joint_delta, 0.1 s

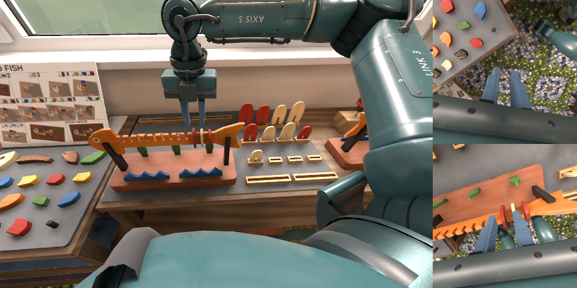R joints 116 34 -101 102 -68 89 -90, 431 -117 929, 0 1 -100, -40 -92 0, 26. L joints 115 70 -83 117 113 -113 -15, 343 311 990, 1 1 -100, -92 -39 -1, 17. Torso joints 243. Base. Head -24 45. Camera 104 -33 1174, 65 -29 -71, -41 -91 0

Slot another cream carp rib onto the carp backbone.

R524541497523513515579500 B500500500 E500500
